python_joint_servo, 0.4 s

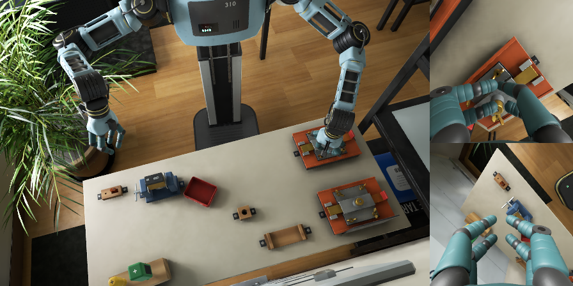R joints 57 73 -40 110 -108 98 64, 492 -394 330, 31 -12 -94, -75 58 -32, 14, tips 19 -15 131, 19 15 131, -19 15 131, -19 -15 131. L joints 41 54 -53 86 -116 84 -99, 488 339 80, 0 0 -100, -56 -83 0, 0, tips 1 0 132, 19 -13 105, -19 -13 105, -19 13 105. Torso joints 832. Base. Camera 925 -53 1138, -44 -2 -90, 11 99 -7
right.servo_j([0.991, 1.278, -0.693, 1.912, -1.892, 1.710, 1.126])
right.gripper.move(0.014)
right.move_thumb(0.019, -0.015, 0.131)
right.move_index(0.019, 0.015, 0.131)
right.move_middle(-0.019, 0.015, 0.131)
right.move_ring(-0.019, -0.015, 0.131)
left.servo_j([0.724, 0.936, -0.921, 1.509, -2.029, 1.466, -1.722])
left.gripper.move(0.000)
left.move_thumb(0.001, 0.000, 0.132)
left.move_index(0.019, -0.013, 0.105)
left.move_middle(-0.019, -0.013, 0.105)
left.move_ring(-0.019, 0.013, 0.105)
torso.move(0.832)
base.move(0.000, 0.000, 0.000)

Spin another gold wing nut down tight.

right.move_index(0.019, 0.016, 0.131)
left.servo_j([0.724, 0.911, -0.930, 1.396, -2.032, 1.413, -1.802])
left.move_thumb(0.001, -0.001, 0.132)
left.move_index(0.019, -0.013, 0.106)
left.move_middle(-0.019, -0.013, 0.106)
left.move_ring(-0.019, 0.013, 0.106)
